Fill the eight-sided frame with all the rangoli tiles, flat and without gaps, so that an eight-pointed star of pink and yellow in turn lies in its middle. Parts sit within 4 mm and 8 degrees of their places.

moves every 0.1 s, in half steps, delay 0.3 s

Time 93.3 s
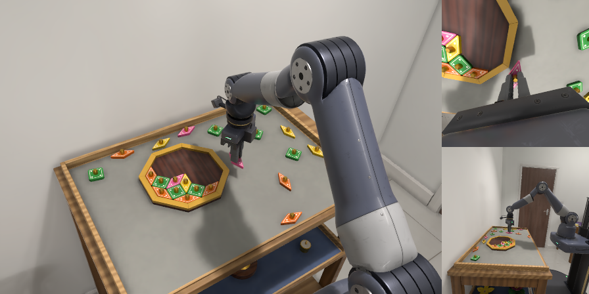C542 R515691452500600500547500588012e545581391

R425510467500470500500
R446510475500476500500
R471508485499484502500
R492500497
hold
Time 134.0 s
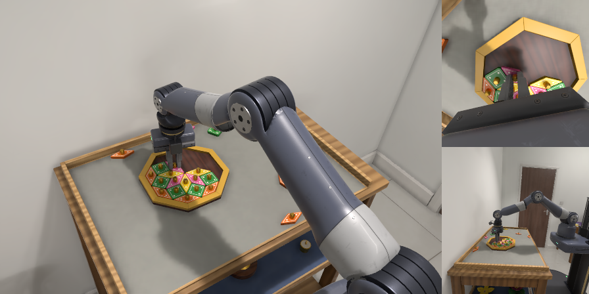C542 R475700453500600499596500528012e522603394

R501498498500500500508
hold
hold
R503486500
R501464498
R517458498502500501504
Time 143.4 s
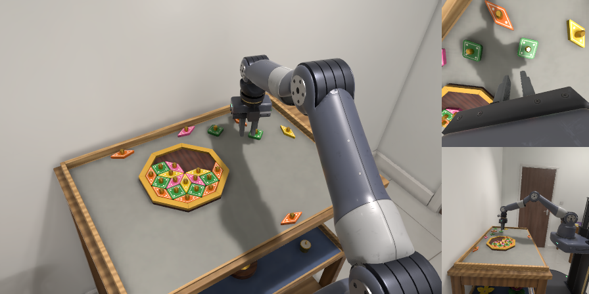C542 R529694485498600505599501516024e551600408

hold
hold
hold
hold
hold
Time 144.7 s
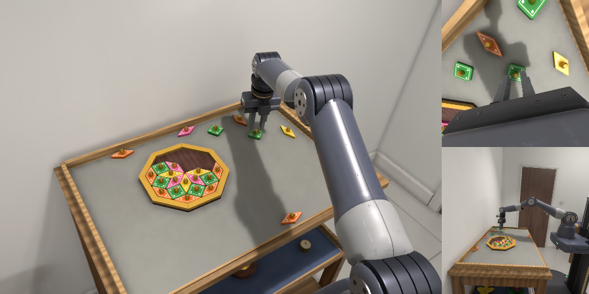C542 R536697495498600507598501521024e555611413

R501502498
R501500498
hold
R501498498500500500484
R501498498
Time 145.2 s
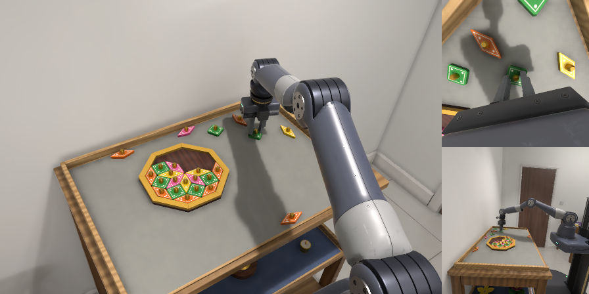C542 R536702495498600507598501521024e555613414

hold
hold
R501494498
R501470498
R496446495
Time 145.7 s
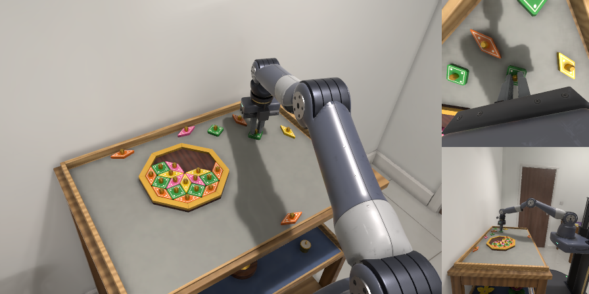C542 R536702495498600506598501521012e555613414

R482450478500498500500
R462468458500496500500
R444482441500496500500
R435486434500496500500
R433490430500496500500
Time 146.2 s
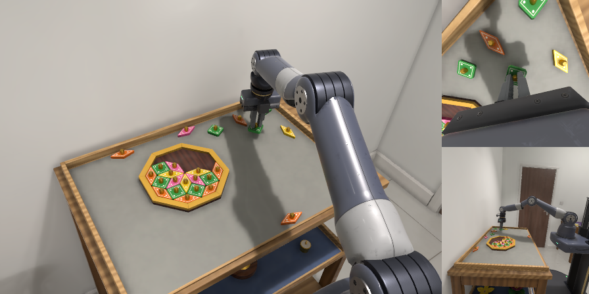C542 R534694494497600506598501521012e554608412

R434492431500496500500
R434496428
R434500428500496500500
R433502430
R436506433499496502500
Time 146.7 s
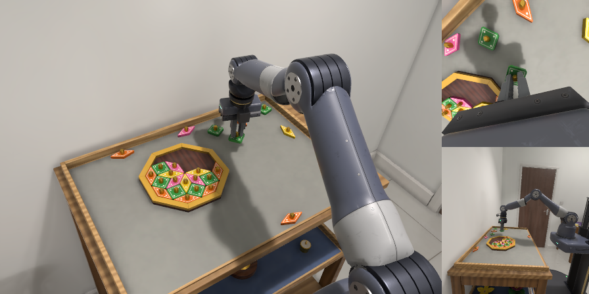C542 R517691477498600507597501525012e546594402

R446510443499496502500
R460510457
R482506478500498500500
R496502492
R501498498
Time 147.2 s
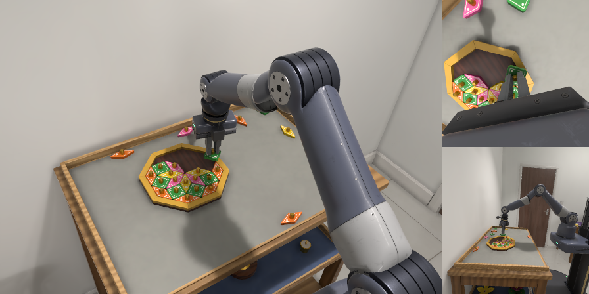C542 R500692459497600507596501528012e537588393

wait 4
R503498500
hold
hold
hold
R502512501
R500522503
R500524503
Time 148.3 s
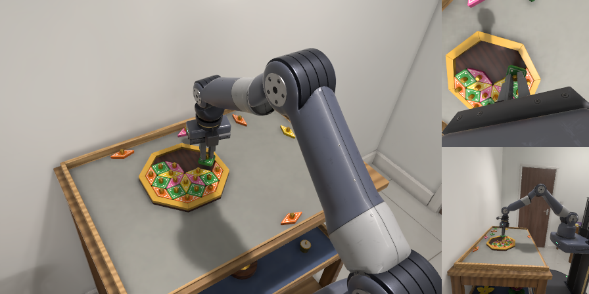C542 R497693456497600506596501529012e535587392

R500516500
R502514497
R504512495500498500500
R504506495
hold
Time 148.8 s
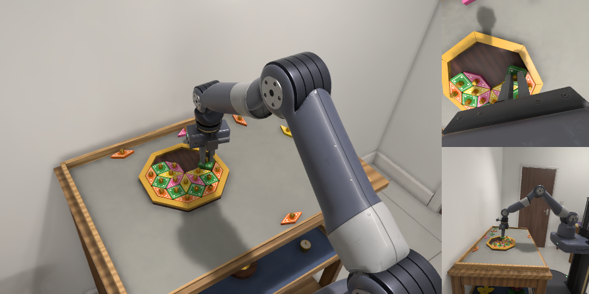C542 R497698457497600506596501529012e534590394

hold
hold
R501500498500500500510
R501500498500500500508
hold
hold
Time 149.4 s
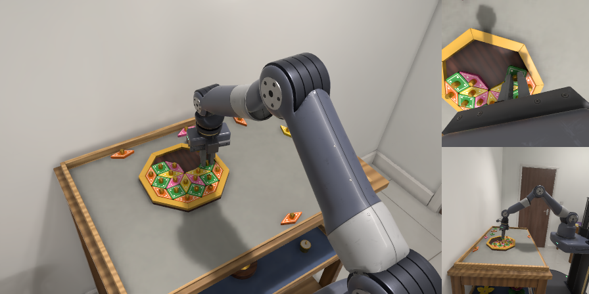C542 R498700456497600506595501530012e534591394

R500484500
R500462500
R495456514504498501504
R486468537510492503500
R475484562515488507500
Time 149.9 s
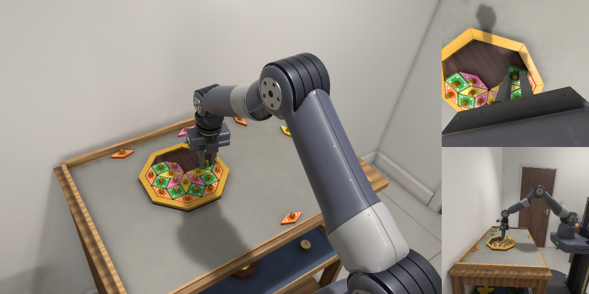C542 R497698456497600506595501530020e535589393

R467492578517486508500
R463498583518484506500
R463500587519484508500
R464504586520486510500
R464508589519486512500
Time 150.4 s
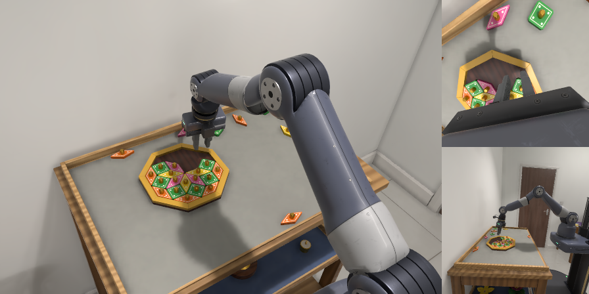C542 R492692468493599515593501537024e534593396

R467514581518484509500
R475514562517486508500
R482510539512490507500
R494504518506496505500
R500500503
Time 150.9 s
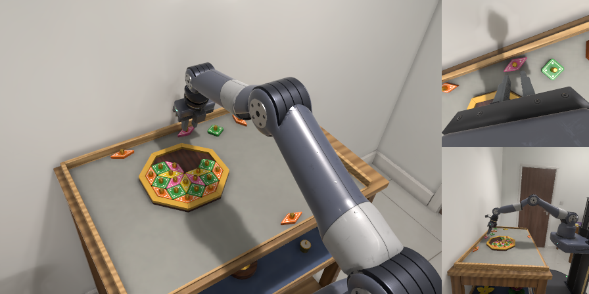C542 R482694491482594530586501550024e532610404

hold
hold
R501516498
R501530498
R501528498
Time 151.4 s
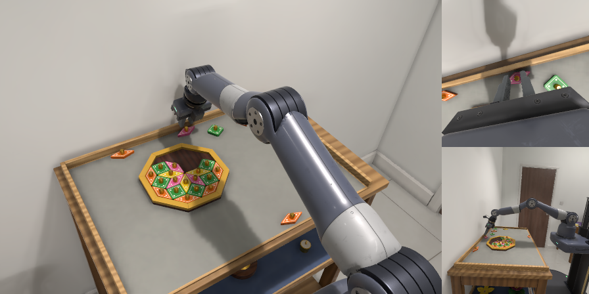C542 R480696497478591534584501554024e532615406

R501510498
hold
hold
R501498498500500500484
hold
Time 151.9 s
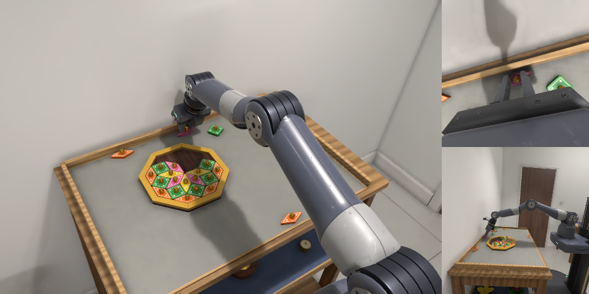C542 R480701497478591534584501554024e531618407

hold
hold
R500494500
R501470498
R502446494
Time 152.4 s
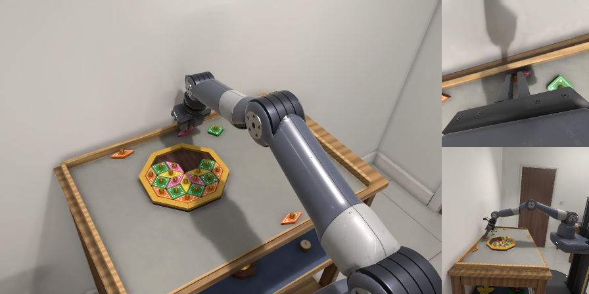C542 R480701497478591534584501554012e531618407

R506448472500496500500
R510468447500494500500
R516480427500492500500
R518486415500492500500
R517492409498492499500
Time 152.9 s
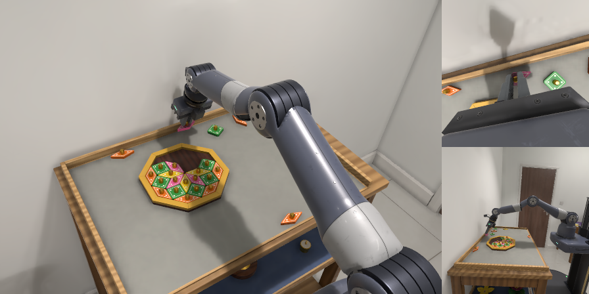C542 R481692491477591534583500556012e533606403

R517496407498490499500
R517502409499490502500
R517506412499492502500
R515512425498492499500
R513512444498492499500
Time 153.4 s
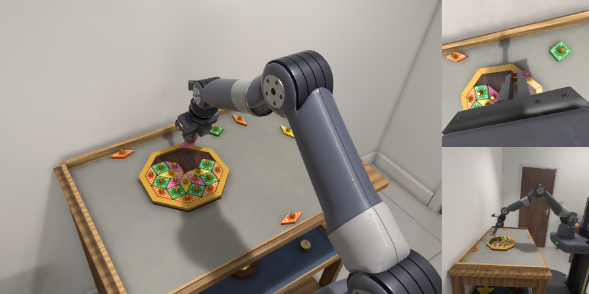C542 R484690470474591532579500562012e535589393

R508508471
hold
hold
hold
R500512500
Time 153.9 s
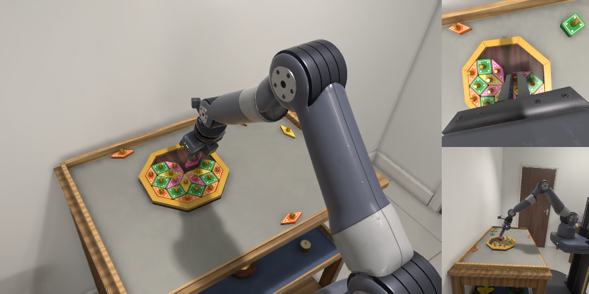C542 R487692456473591530575501566012e537581386

R500522500500502500500
R500524500
R502516501
R504514498
R504512495
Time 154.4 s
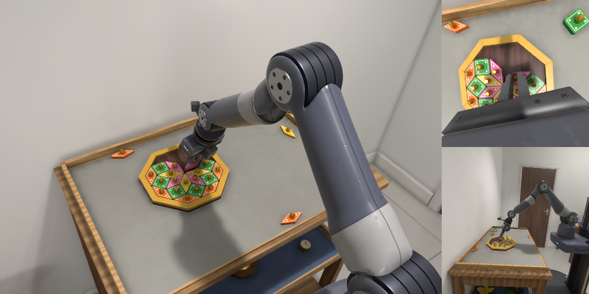C542 R487696456473592530576501565012e536582387

R502506497
hold
hold
R501500498500500500510
R501500498500500500508
hold
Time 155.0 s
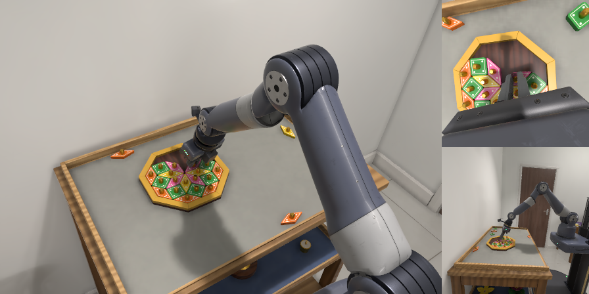C542 R487699456473591530576501565012e535584389

hold
R503484500
R503462500
R517458508498498499504
R543472523495496496500
